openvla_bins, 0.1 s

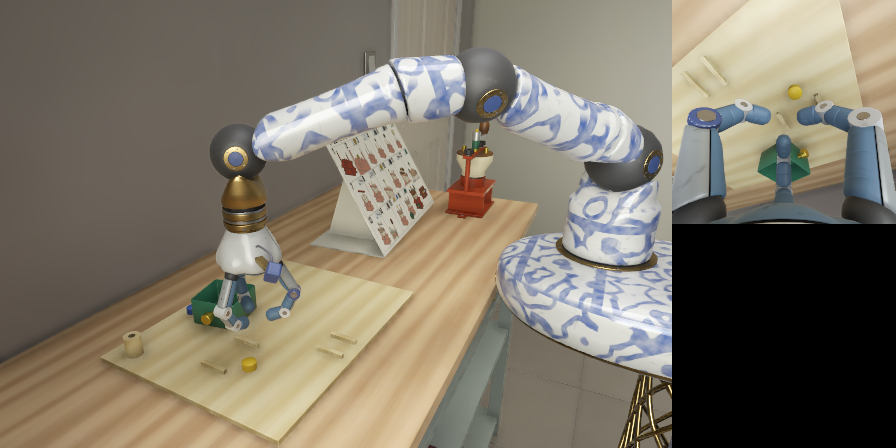R -120 141 734, 2 93 36, -100 2 1, 33, tips 0 -25 133, 21 12 132, -21 12 132. Base. Camera 475, -2 -94 -35

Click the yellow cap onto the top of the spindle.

125 136 127 128 128 128 60 128 128 128 128 128 128 128 128 128 128 128 128
